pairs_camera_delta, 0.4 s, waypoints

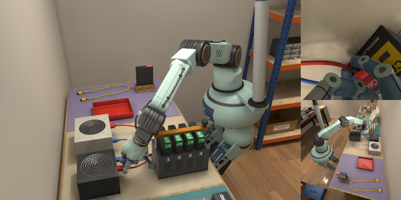R -91 252 989, -38 75 54, -90 -18 -39, 18, tips 0 29 102, 12 1 148, -10 -3 147. Base. Camera 757, -2 -87 -49

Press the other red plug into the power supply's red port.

position x=-8 y=-3 z=+4 rotation rx=-0.2 ry=+0.3 rz=+0.7 grip=+10 thumb thumb_x=+0 thumb_y=+0 thumb_z=+0 index index_x=-3 index_y=+23 index_z=+0 middle middle_x=-1 middle_y=+0 middle_z=+0 | base forward=+0 left=+0 turn_left=+0.0
